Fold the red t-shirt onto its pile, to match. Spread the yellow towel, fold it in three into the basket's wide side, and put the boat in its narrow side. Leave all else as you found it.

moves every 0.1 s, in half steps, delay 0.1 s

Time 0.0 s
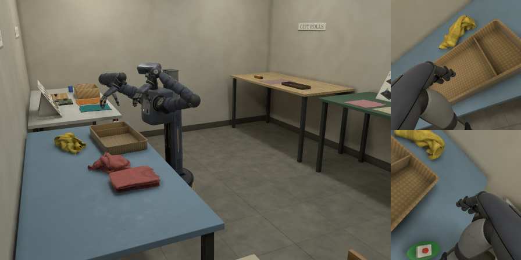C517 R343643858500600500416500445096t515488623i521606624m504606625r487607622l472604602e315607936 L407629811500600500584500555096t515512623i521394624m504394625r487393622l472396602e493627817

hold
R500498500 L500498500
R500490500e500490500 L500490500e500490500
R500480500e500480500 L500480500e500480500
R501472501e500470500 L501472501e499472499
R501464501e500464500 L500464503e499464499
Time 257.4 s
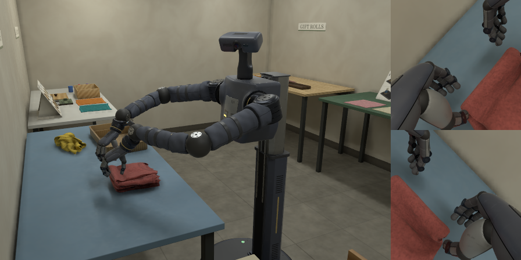C517 R393654634504600491427497432040t515518624i521573625m504573625r488574621l472576609e453596721 L408654596496599510600504504043t515482624i521424625m504424625r487424622l472421609e499607543

R517448528501498501500 L530448492499502499500t500501500e509468471
R539452540504496502500 L551452497494506497500
R551454548507496502500 L562454497492508497500
R553452546506496503500 L564452499493508498500
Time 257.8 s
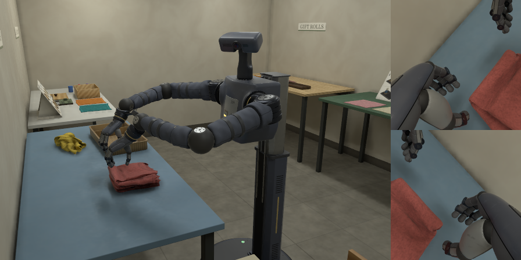C517 R401642643502600494429498430044t515517624i521577625m504577625r488577621l472579609e457591730 L419641594497600506600503500045t515483624i521423625m504423625r487423622l472421609e503601536

R551454548506496503500 L564452499494508497500
R550454546507496502500 L564454499493508495500
R550456546507496502500 L561456499493508495500
R549458545507496502500 L559458500494508497500
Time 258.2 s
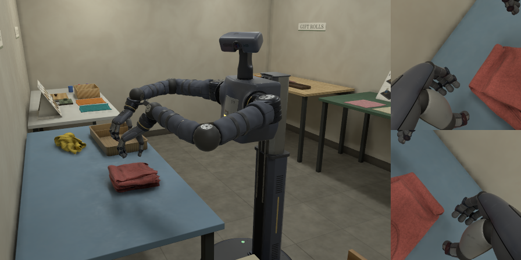C517 R410633652500600498430499428045t515517624i521577625m504577625r488577621l472579609e465587742 L432633594499600502600501494045t515483624i521423625m504423625r487423622l472421609e507596529

R531472528 L540472499496504498500
R511490509501498499500
hold
hold
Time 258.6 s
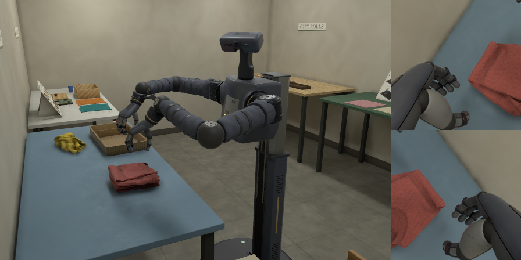C517 R415629656500600500431500427045t515517624i521577625m504577625r488577621l472579609e468586745 L437629594500600500600500493045t515483624i521423625m504423625r487423622l472421609e509594527

hold
hold
L501498501
R500500500
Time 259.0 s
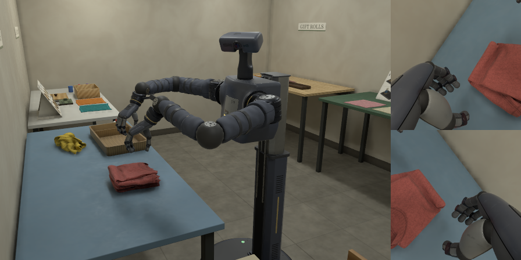C517 R415629656500600500431500427045t515517624i521577625m504577625r488577621l472579609e468586745 L437629594500600500600500493045t515483624i521423625m504423625r487423622l472421609e508594527

L499500501
hold
hold
hold
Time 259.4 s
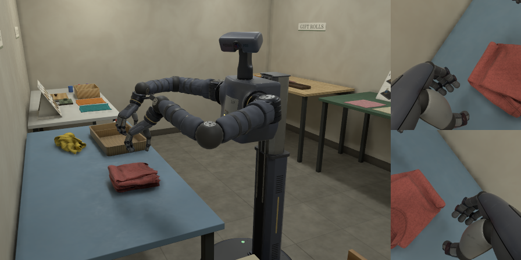C517 R415629656500600500431500427045t515517624i521577625m504577625r488577621l472579609e468586745 L436629594500600500600500493045t515483624i521423625m504423625r487423622l472421609e508594527

L513518518501500513500t500497500i500501500m500501500r500501500l500501500
L527536535502498526500t500491499i500504500m500502500r500502500l500502500
L535542544500498530500t500496500i500502500m500501500e509536498
L535540544501498531500t501488498i500506499m500504499r500503500l500503500
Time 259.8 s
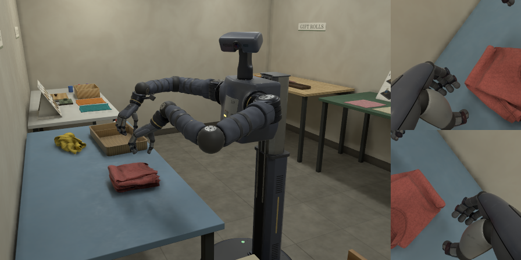C517 R414629656500600500431500427045t515517624i521577625m504577625r488577621l472579609e468586745 L440635600485599500599515494037t515477624i521426625m504425625r487425622l472422609e510599527

L533540546503500530500t500499500i500501500m500501500
L533540546503500530500t501492499i500505500m500503500r500502500l500503500
L532542544501498531500t500502501i500499501m500500501
L532542544501498531500t500494499i500504499m500502499r500502500l500502500
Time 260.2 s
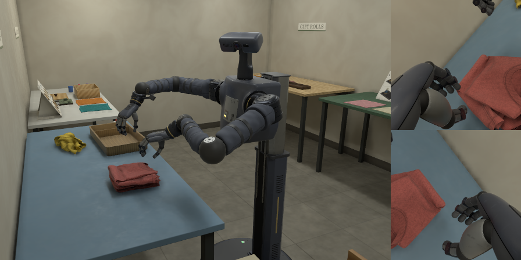C517 R414629656500600500431500427045t515517624i521577625m504577625r488577621l472579609e468586745 L447644610462593501593538495029t516472623i521430625m504427625r487427622l472425609e511612530

L532542544501498531500t499505501i501500500m500502500e504560531
L532540544501498531500t499503501i500502500m500504500r500503500l500502500
L531540543501498531500t500500501m500500501
L528542540501498528500t500501500m500502500l500502500
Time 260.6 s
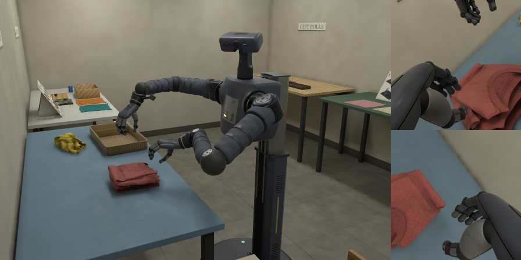C517 R414629656500600500431500427045t515517624i521577625m504577625r488577621l472579609e468586745 L453652620442581502581558497029t515474624i521431625m504430625r487430622l472427609e513626537

L517540528502500517500t500501500e507540529
L503538516500500506500m500502500r500501500e502520517
L495536507e502514511
L497538506500500500500m500499500e505514509
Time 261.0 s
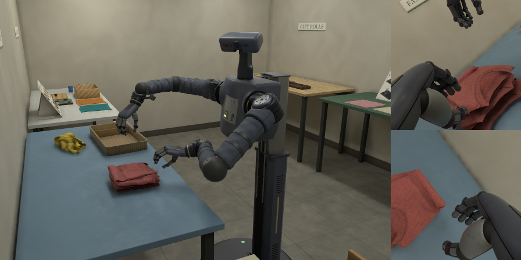C517 R414629656500600500431500427045t515517624i521577625m504577625r488577621l472579609e468586745 L455661624436577502577564497029t515475624i521431625m504431625r487431622l472428609e514632542

L497538506t500495500i500502500m500501500
L497534506t500499500i500501500
L498520504m500501500
Lt500502500
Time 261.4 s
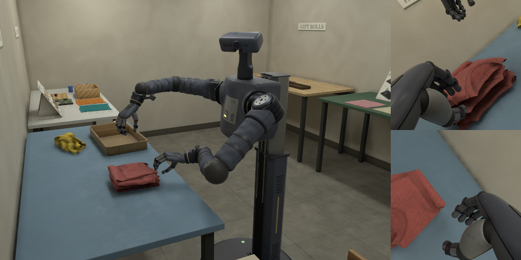C517 R415629656500600500431500427045t515517624i521577625m504577625r488577621l472579609e468586745 L454668625436577502577564497026t515473624i521432625m504432625r487431622l472428609e515635544

L500500500
hold
hold
hold
L499500499
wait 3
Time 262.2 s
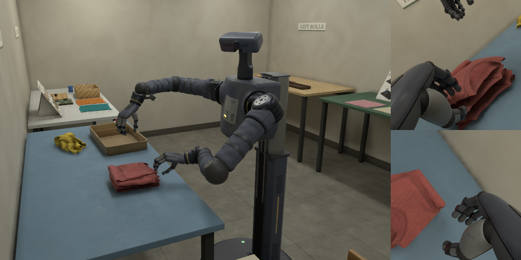C517 R415629656500600500431500427045t515517624i521577625m504577625r488577621l472579609e468586745 L454668625436577502577564497028t515474624i521432625m504432625r487431622l472428609e515635544

L493502498
L485506498
L482504501
L483502499
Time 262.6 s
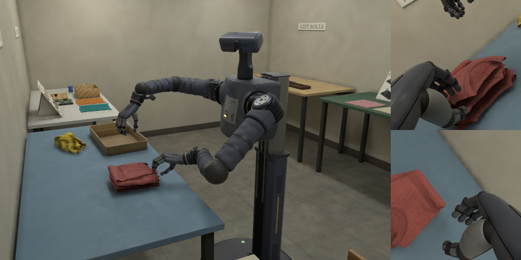C517 R415629656500600500431500427045t515517624i521577625m504577625r488577621l472579609e468586745 L451669625436577502577564497028t515474624i521432625m504432625r487431622l472428609e515635544

L482502498e491492502
L482502498
L482502498t500501500
L483500499t500497500i500504500m500504500r500504500l501505500
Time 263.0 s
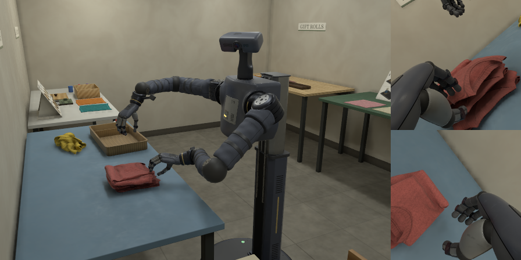C517 R415629656500600500431500427045t515517624i521577625m504577625r488577621l472579609e468586745 L448669625436577502577564497027t515474624i521432625m504432625r487431622l472428609e513634544

Lt500501500m500505500r500505500
L497498500i500504500m500505500r500505500l500505500
Li500505500m500505500r500505500l500505500
Lm500505500r500505500l500505500
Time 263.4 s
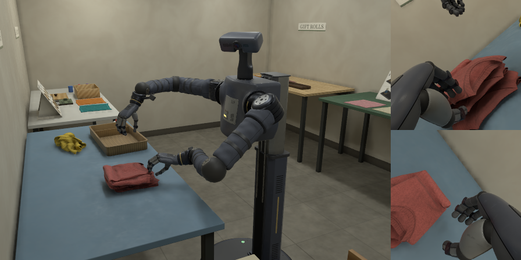C517 R415629656500600500431500427045t515517624i521577625m504577625r488577621l472579609e468586745 L446669625436577502577564497023t515475624i521437625m504437625r487437622l472434609e513633545

Li500505500m500505500r500505500l500505500
Li500505500m500505500r500505500l500505500
Li500505500m500505500r500505500l500505500
Li500505500m500505500r500505500l500505500
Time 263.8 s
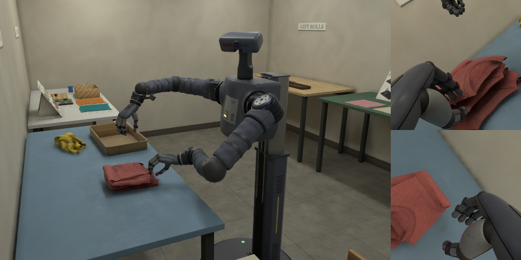C517 R414629656500600500431500427045t515517624i521577625m504577625r488577621l472579609e468586745 L446669625436577502577564497017t515475624i521443625m504443625r487443622l472441609e513633545

Li500505500m500505500r500506500l500505500
Li500505500m500505500r500506500l500505500
Li500506500m500505500r500506500l500505500
Li500506499m500506500r500505500l500505500
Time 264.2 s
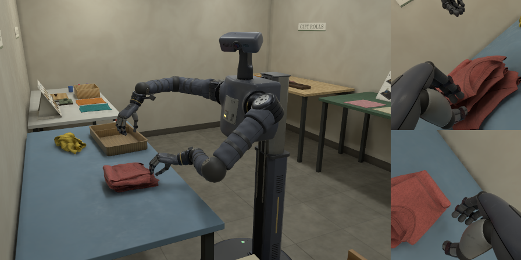C517 R414629656500600500431500427045t515517624i521577625m504577625r488577621l472579609e468586745 L446669625436577502577564497011t515475624i521448626m504449626r487450622l472447609e513633545

Lt501492499i500504499m500502499l500504500
Lt500496500m500502499l501502500
Lt500492501i500501500m500501500l501501500
Lt500495501
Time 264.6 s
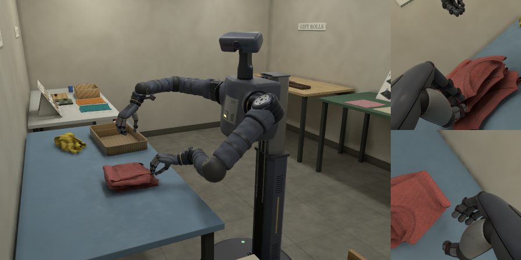C517 R415629656500600500431500427045t515517624i521577625m504577625r488577621l472579609e468586745 L446669625436577502577564497003t515470624i521453625m504453625r487453622l473450609e513633545

Lt500493500
Lt500492500
Lt500492500
Lt500493500
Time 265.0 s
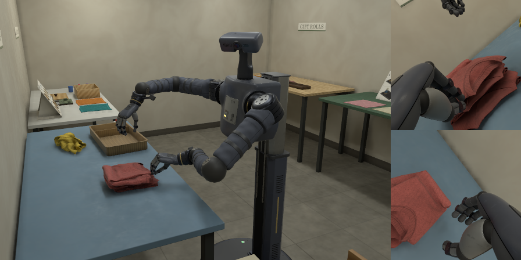C517 R415629656500600500431500427045t515517624i521577625m504577625r488577621l472579609e468586745 L446669625436577502577564497000t515464625i521452625m504453626r487453622l473451609e513633545

Lt500491499
Lt500491499
Lt500490498m500501499
Lt502479492i499510496m501505497
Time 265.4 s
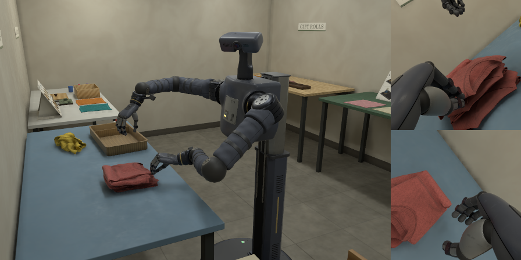C517 R414629656500600500431500427045t515517624i521577625m504577625r488577621l472579609e468586745 L446669625436577502577564497000t515460626i521450626m504452626r487453622l473451609e513633545

Lt504466482i498518491m501509494
Lt506461476i497523488m501512493
hold
Lt506467479m502510494
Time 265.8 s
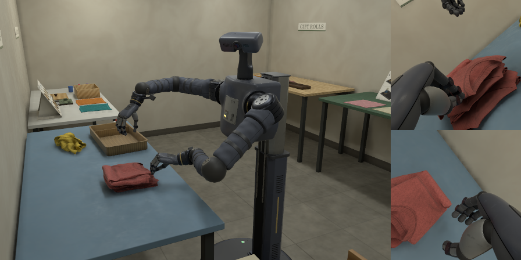C517 R415629656500600500431500427045t515517624i521577625m504577625r488577621l472579609e468586745 L446669625436577502577564497000t514452623i522449626m504453625r487453622l473451609e513633545

Lt506468480m501511494
hold
Lt501504501i499501499m500497500r500496500l500496500
Lt500506501i499500500m500495501
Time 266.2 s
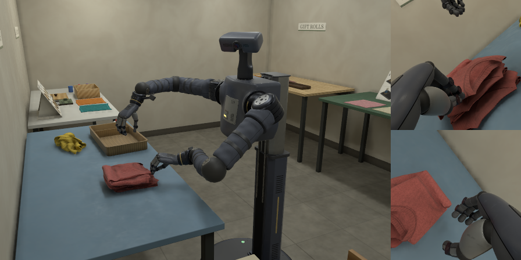C517 R415629656500600500431500427045t515517624i521577625m504577625r488577621l472579609e468586745 L446669625436577502577564497000t514453623i522449626m503454625r487452622l473450609e513633545

Li500499500
Lt500497498i500506498m500501500r500501500l499500500
Lt502481492i499515494m500508497r500504500l500504500
Lt505468483i497521491m501513495l500504500
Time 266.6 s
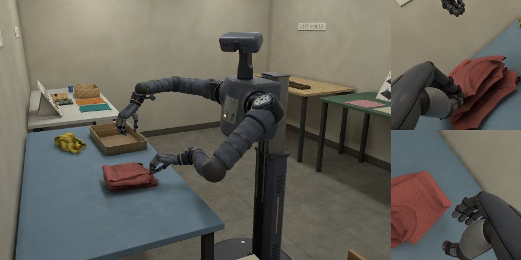C517 R414629656500600500431500427045t515517624i521577625m504577625r488577621l472579609e468586745 L446669625436577502577564497000t514456623i523450625m503451625r487451622l472448609e513633545

Lt506465480i496522490m502513494
Lt506468481i494520490m502512493
Li496521489
hold
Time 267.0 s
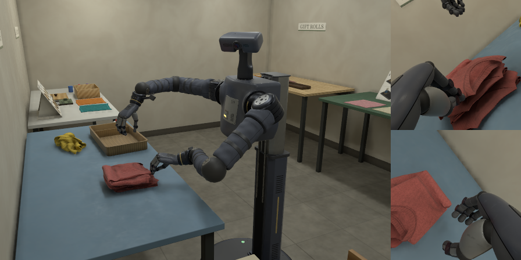C517 R415629656500600500431500427045t515517624i521577625m504577625r488577621l472579609e468586745 L446669625436577502577564497000t513451622i522453625m503452626r487453622l473451609e513633545

hold
hold
Lt507471482
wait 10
L504482502
L506468503501498499500t507471483i497519490
L499474501500494492500t505481489i498512494m502507495r500496500l499497500e486488505
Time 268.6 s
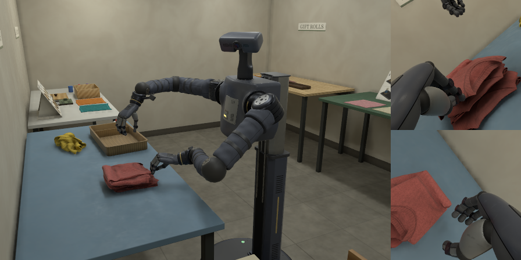C517 R414629656500600500431500427045t515517624i521577625m504577625r488577621l472579609e468586745 L447666625436577502577564498000t513449621i522453625m503453626r487453622l473451609e513633544

L490486501501490483500t503496498i499503498m501502497r500495500l500496500e481488515
L486492502501486477500t503516503i501488501m501489500r500488500l500488500e481492520
L486494502501486477500t503511502i502493501m501494500r500495500l500494500e482494522
L487494501501488480500t501520502i502487502m500489501r500489500l500489500e483494520
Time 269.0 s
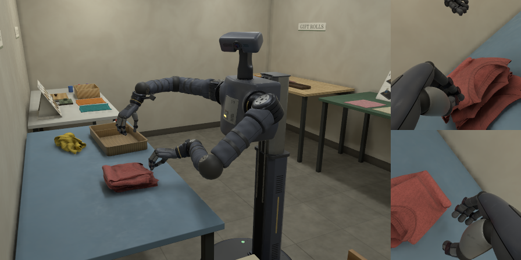C517 R414629656500600500431500427045t515517624i521577625m504577625r488577621l472579609e468586745 L445664625447585498584553505000t513450621i521448625m503448625r487446622l472444609e508631548

L489494499501488480500t501525502i501484501m500485501r500486500l500487500
L492498500499492487500t500519501i500484501m501487500r501488500l500487500
L494502500i499489500m501488500r501490500l500490500
L496502498500500500500r500494500l500494500
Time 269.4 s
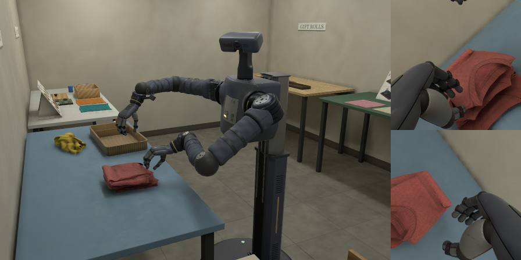C517 R414629656500600500431500427045t515517624i521577625m504577625r488577621l472579609e468586745 L443663625457590495589544511031t514477624i522430627m503432626r488432622l472430609e506630551

L497502497i500499499
L497504497t501500501i500500499
L497504500m501500499
L497504500t501499500
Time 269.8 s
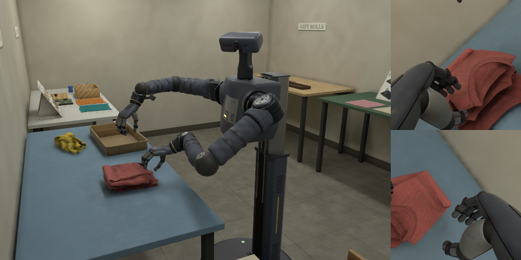C517 R415629656500600500431500427045t515517624i521577625m504577625r488577621l472579609e468586745 L442664625457590495589544511037t514479624i522428626m503427626r487427622l472425609e506630551

L497504500
L496506498
L496510498
L496512498
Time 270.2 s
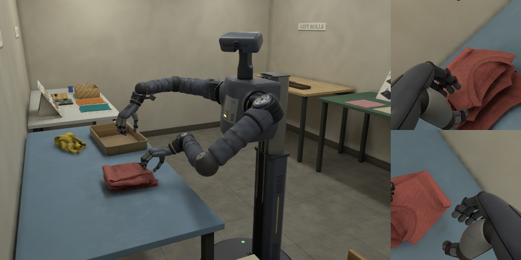C517 R415629656500600500431500427045t515517624i521577625m504577625r488577621l472579609e468586745 L441665625457590495589544511036t515478624i521428626m504427625r487427622l472425609e507631551

L496512498
L496512498
L496510498
L499508499
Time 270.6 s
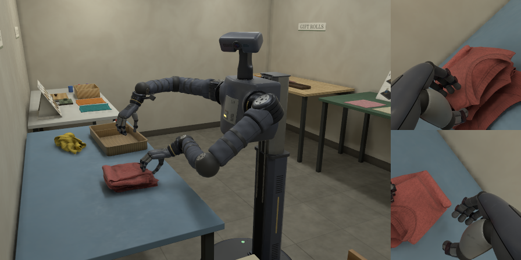C517 R415629656500600500431500427045t515517624i521577625m504577625r488577621l472579609e468586745 L440668624457590495589544511035t515478624i521428626m504427625r487427622l472425609e507631551

hold
Lt500502501
hold
Lt500503501
hold
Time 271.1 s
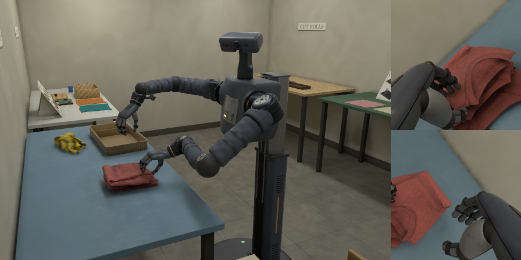C517 R415629656500600500431500427045t515517624i521577625m504577625r488577621l472579609e468586745 L440668624457590495589544511035t515478624i521428626m504427625r487427622l472425609e507632551

hold
Lt500504501
Lt500504500
hold
Lt500504500
hold
L501504501t499505501
L501508501t499501501i500503500m500502501r500503500l500502500
Lt500497500i500505500m500504500r500505500l500505500
L500508497t500496500i500505500m500505500r500505500
L499506499t500496500i500506500m500505500r500505500l500505500
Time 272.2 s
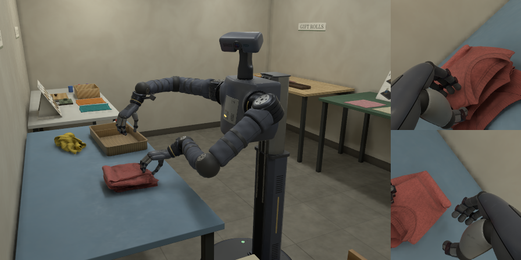C517 R415629656500600500431500427045t515517624i521577625m504577625r488577621l472579609e468586745 L441669624457590495589544511030t515475624i521431626m504430625r487431622l472428609e508632552

Lt500497500i500506500m500505500r500505500l500505500
Lt500497500i500506500m500505500r500505500l500505500
Lt500497500i500506500m500505500r500506500l501506500
Li500506500m500505500r500506500l501506500
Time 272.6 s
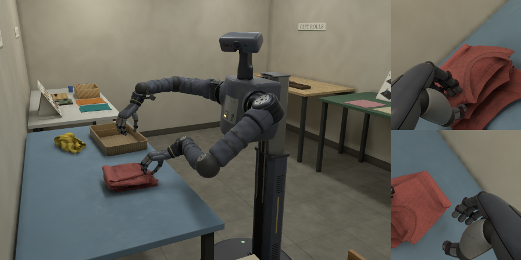C517 R415629656500600500431500427045t515517624i521577625m504577625r488577621l472579609e468586745 L440669624457590495589543511018t515470624i521438626m504436625r487436622l472434609e508632552

Lt500497501i500506500m500505500r500506500l500506500
Li500506500m499505500r500506500l500506500
Lt500497501i499506500m499505500r500506500l500506500
Lt500495500i499507500m500505500r500506500l500506500
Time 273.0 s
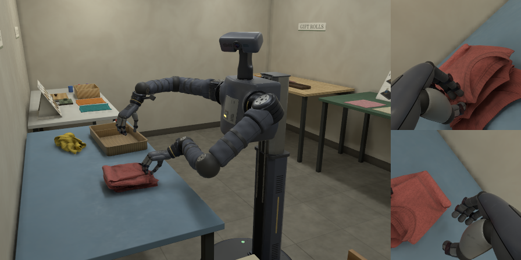C517 R415629656500600500431500427045t515517624i521577625m504577625r488577621l472579609e468586745 L440669624457590495589544511008t515466625i522445626m504442626r487444622l472442610e508632552

Lt500494500i500507499m500506500r500506500l500506500
Lt500494499i500507498m500506499r500506500l500506500
Lt500493499m500506499
Lt500492499i499503499m500506500
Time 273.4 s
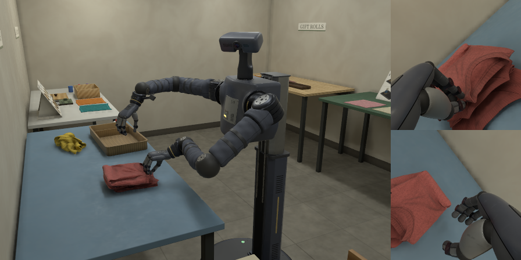C517 R415629656500600500431500427045t515517624i521577625m504577625r488577621l472579609e468586745 L440669624457590495589544511000t515463625i522448626m504448625r487451622l472449610e508632552

Lt500493498i499505498m500501499
Lt502477491i498514494m501505497
Lt504464482i497522490m501509494
Lt506457476i497525487m501511494
